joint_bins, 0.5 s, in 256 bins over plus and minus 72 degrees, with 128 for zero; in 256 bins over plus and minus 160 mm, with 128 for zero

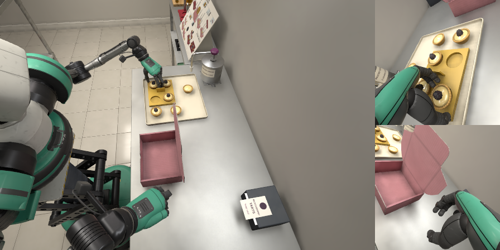R joints 76 94 -49 132 100 -63 12, 407 -248 176, 1 9 -100, 86 50 5, 38, tips 15 20 124, 24 73 125, 6 74 125, -10 40 66, -22 39 60. L joints 4 52 25 108 80 -87 -39, 432 401 30, 1 1 -100, -72 69 -1, 65, tips 15 -6 124, 24 -88 125, 6 -84 125, -10 -41 65, -21 -39 59. Torso joints 229. Base. Camera 470 -378 740, 11 56 -82, 99 -16 3

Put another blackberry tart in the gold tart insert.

128 128 128 128 128 128 128 102 128 128 128 128 128 128 128 128 128 128 128 128 128 128 128 136 134 126 132 134 122 135 158 128 129 128 128 128 128 128 127 128 128 128 127 128 128 127 128 128 128 128
